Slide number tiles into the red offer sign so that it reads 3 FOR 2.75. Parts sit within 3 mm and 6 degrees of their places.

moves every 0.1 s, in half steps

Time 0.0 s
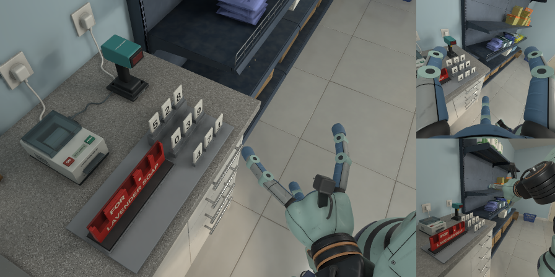C555 R537616321485517597594532508142t500418647i571541647m429541647e605566311

hold
B501498500
B505494500
B510488500
B515482500
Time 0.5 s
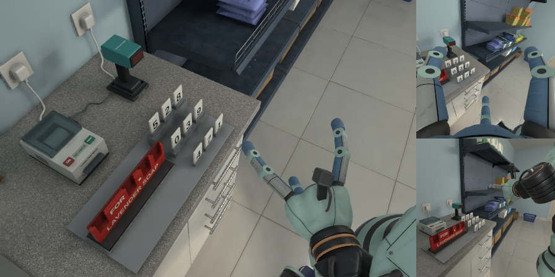C555 R538616325485517597594532509142t500418647i571541647m429541647e605566314

B519476500
B523472500
B525469500
B527467499
B528466499
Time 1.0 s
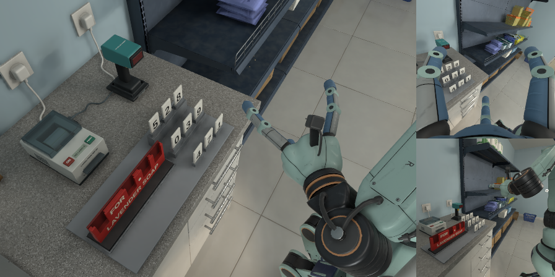C555 R539616347486517597594532508142t500418647i571541647m429541647e607566334

B528466500
B527466500
B525469500
B523472500
B520476500
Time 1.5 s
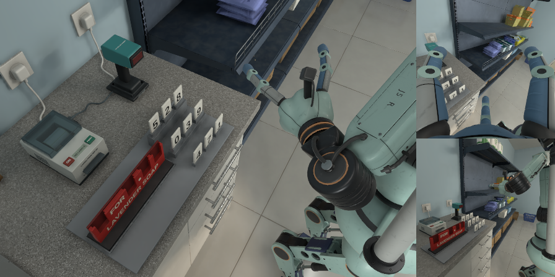C555 R541616369486517597594532508142t500418647i571541647m429541647e608566357

B516480500
B511487500
B506493500
hold
hold
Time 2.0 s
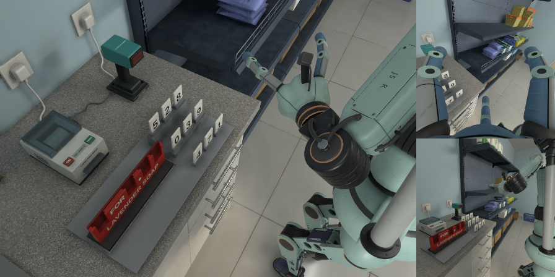C555 R541616375486517597594532508142t500418647i571541647m429541647e609566366

hold
hold
hold
R503504503496504499500t500511500i491495500m509495500
R508508507493508497500t500512500i490494500m510494500
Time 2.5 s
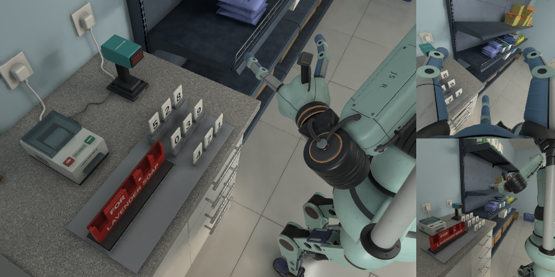C555 R542617376488519597595531506135t500424647i566538647m434538647e609566365

R516514515486514497500t500511500i491495500m509495500
R522520521483520495500t500507499i491495499m509495499
R525522525479524494500t500506500i491495500m509495500
R527520524476526495500t500505500i491495500m509495500
R529518520474528496500t500506500i490494500m510494500
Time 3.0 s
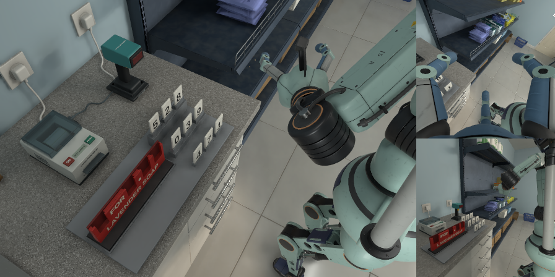C555 R549623381509537593595526481106t500436647i552530647m448530647e610566368

R528518517475528497500t500507500i490494500m510494500
R525514514477528499500t500508500i490494500m510494500
R523512511477530499500t500508500i490494500m510494500
R523510511477530499500t500508500i490494500m510494500
R522510509478530500500t500508500i489494500m511494500
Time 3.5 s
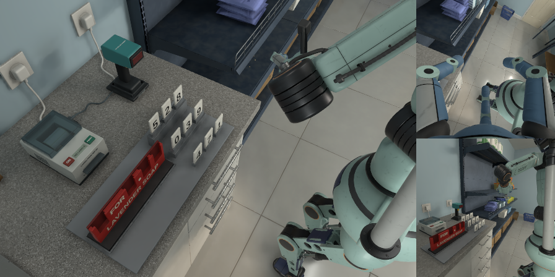C555 R556627385533556576585517450075t500448647i537521647m463521647e612565371

R521508506480530503500t500508500i489494500m511494500
R519508506480530503500t500511500i489494500m511494500
R516506502479530505500t500512500i495497500m505497500
R514504501481530505500t500512500i496497500m504497500
R513502501481530505500t500512500
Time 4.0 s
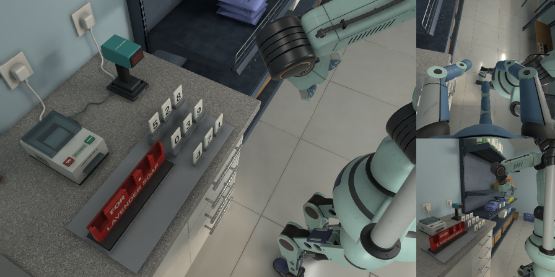C555 R562629385550570551566508425047t500465647i526515647m474515647e613565373

R513502501481532505500t500507498i488493496m512493496
R509502499483532506500t500504500i499500500m501500500
R507502498483532506500t500502500
R503500497484534507500
R503500497484534507500
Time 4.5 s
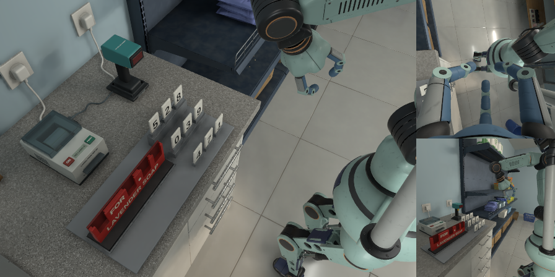C555 R564630384556580522539498408039t500472646i524514647m476514647e615565374

R501500498484532507500
R499500497486532507500
R497500497486532507500
R494500498486534507500
R492502499488534508500
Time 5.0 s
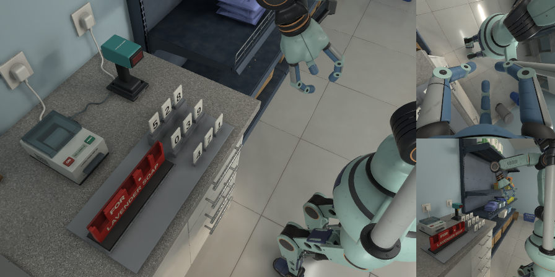C555 R563630382553585493509486401040t500472646i524514647m476514647e616565375

R489502500488534508500
R487502499488534508500
R487502501487534510500
R486502503490534509500
R484502502490534509500
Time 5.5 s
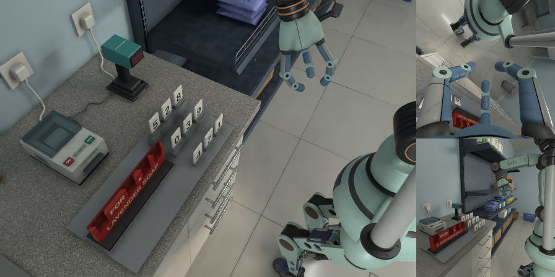C555 R559631382539587469479476405040t500472646i524514647m476514647e617565376

R481504503490534509500
R480506507490534509500
R479508509490536509500
R477508510490536509500
R478508513492534510500
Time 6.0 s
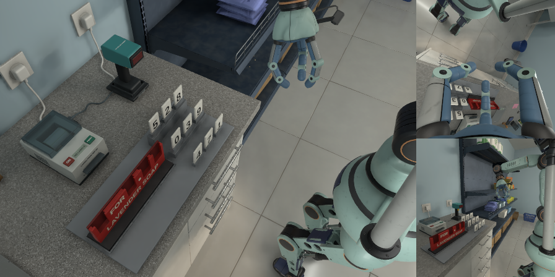C555 R553633383518585451452464420040t500472646i524514647m476514647e618565376

R478510513492534510500
R475512514493536508500
R474512516493536508500
R474514518493534508500
R474516522492534510500
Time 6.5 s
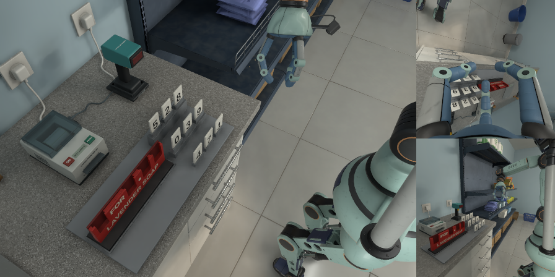C555 R545636388493582443431455443040t500472646i524514647m476514647e619565376

R475516525492536510500
R475516525493536508500
R475518525493536508500
R474522526494536509500
R475522531494536509500
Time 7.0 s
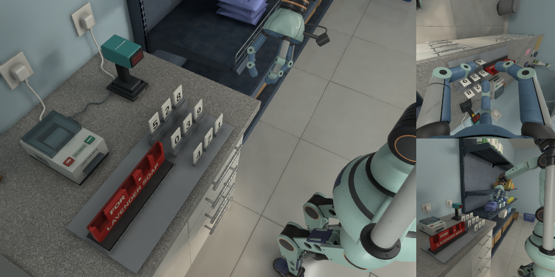C555 R537641395467576444421446472040t500472646i524514647m476514647e620565376

R475520531493534508500
R476524533493536508500
R476526538494536509500
R478524539494536509500
R479524537494536509500
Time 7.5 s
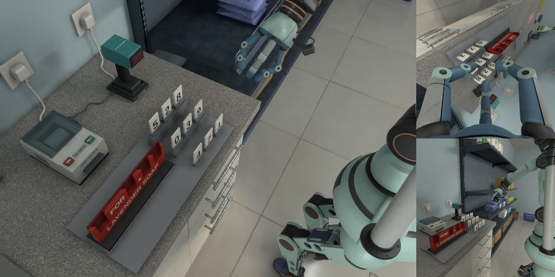C555 R530648405444569454421439503040t500472646i524514647m476514647e619565377

R481524538494534509500
R484522535495530507500
R488516525496522505500
R494510515497514503500
R497504507
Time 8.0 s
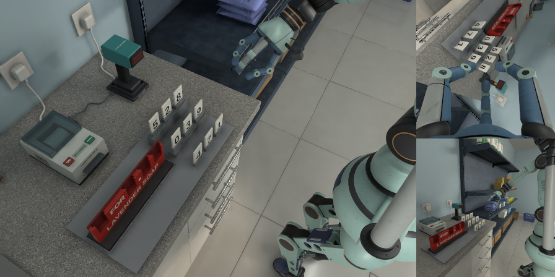C555 R527652412432565464427436522040t500472646i524514647m476514647e617565378

R499502502
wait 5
R499500497
hold
hold
hold
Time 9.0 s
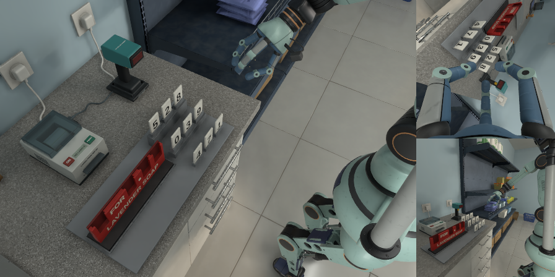C555 R526652412432565464427436522040t500472646i524514647m476514647e617565378

R492504499500496500500
R480512496500490500500
R462522493502482501500
R445532491501474503500
R433540489501468503500
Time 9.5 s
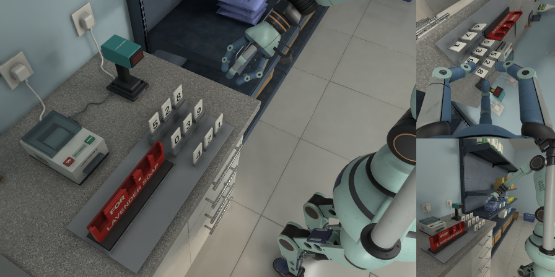C555 R519657410437564456425435512040t500472646i524514647m476514647e609568386

R430542487501464503500
R429542485501464503500
R427544484501464503500
R431542485501466503500
R438536488501470503500
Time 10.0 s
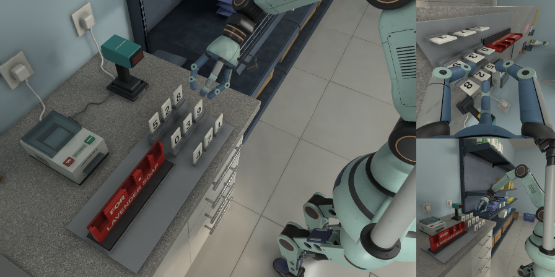C555 R500669406455564438426434485040t500472646i524514647m476514647e587582400

R456524491499480502500
R474516494499488502500
R488506497
hold
hold
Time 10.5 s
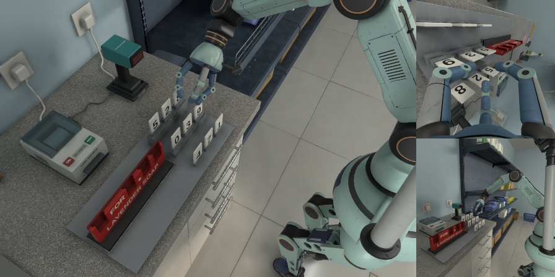C555 R493673405462564433429433477040t500472646i524514647m476514647e579588403

R502500501
R500502500t500505500i495497500m505497500
R500508496
R498516488t500505500i495497500m505497500
R497530480t500505500i495497500m505497500
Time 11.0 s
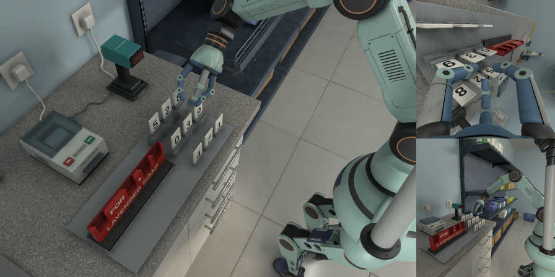C555 R493675404461564433429433477030t500477646i520512647m480512647e579589403

R497542471t500505500i495497500m505497500
R496544473t500505500i495497499m505497499
R498538478t500505500i495497499m505497499
R497528486t500505500i495497500m505497500
R497520492t500505500
